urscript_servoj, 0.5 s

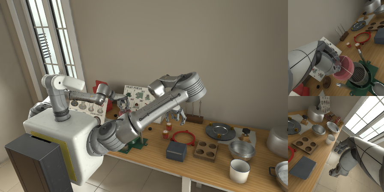R joints 114 75 -112 109 -92 99 -42, 522 -362 341, 0 0 -100, 1 -100 0, 69, tips 12 8 134, 26 93 135, 7 93 135, -11 44 71. L joints 70 53 -68 126 43 -67 66, 626 57 288, 12 -6 -99, -88 46 -13, 14, tips 16 -34 134, 26 -65 136, 7 -63 135, -11 -47 60. Torso joints 775. Base. Camera -455 -686 995, 80 43 -43, 44 -89 -6
servoj([1.9920, 1.3012, -1.9510, 1.9019, -1.6012, 1.7305, -0.7343]) # right
rq_move(84) # right
set_thumb([0.012, 0.008, 0.134]) # right
set_index([0.026, 0.093, 0.135]) # right
set_middle([0.007, 0.093, 0.135]) # right
set_ring([-0.011, 0.044, 0.071]) # right
servoj([1.2252, 0.9325, -1.1952, 2.1928, 0.7565, -1.1773, 1.1528]) # left
rq_move(220) # left
set_thumb([0.016, -0.034, 0.134]) # left
set_index([0.026, -0.065, 0.136]) # left
set_middle([0.007, -0.063, 0.135]) # left
set_ring([-0.011, -0.047, 0.060]) # left
set_torso([0.775])
set_base([0.000, 0.000, 0.0000])

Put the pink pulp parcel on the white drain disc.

servoj([1.9897, 1.3017, -1.9519, 1.9039, -1.6023, 1.7276, -0.7321]) # right
rq_move(85) # right
servoj([1.1262, 0.8199, -1.2748, 2.1072, 0.5699, -1.1305, 1.1825]) # left
rq_move(255) # left
set_thumb([0.015, -0.050, 0.129]) # left
set_index([0.024, -0.055, 0.132]) # left
set_middle([0.006, -0.057, 0.133]) # left
set_torso([0.777])
set_base([0.000, 0.000, -0.0002])
